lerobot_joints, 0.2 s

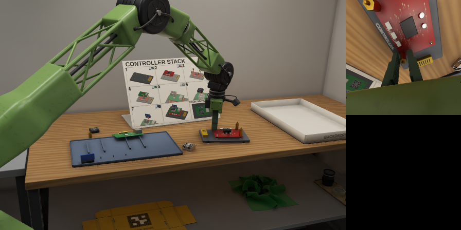R joints 9 54 73 1 54 -127, 1027 -153 845, -1 2 -100, -89 -46 0, 21. Torso joints 580. Base. Camera -244 -797 1402, 78 52 -33, 56 -83 2
{"j1.pos": 9.2, "j2.pos": 54.2, "j3.pos": 72.9, "j4.pos": 1.0, "j5.pos": 53.6, "j6.pos": -127.1, "grip.pos": 20, "t1.pos": 580.0, "forward.pos": 0.0, "left.pos": 0.0, "turn_left.pos": 0.0}

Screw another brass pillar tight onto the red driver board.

{"j1.pos": 9.2, "j2.pos": 54.1, "j3.pos": 73.0, "j4.pos": 1.1, "j5.pos": 53.4, "j6.pos": -129.2, "grip.pos": 20, "t1.pos": 580.0, "forward.pos": 0.0, "left.pos": 0.0, "turn_left.pos": 0.0}
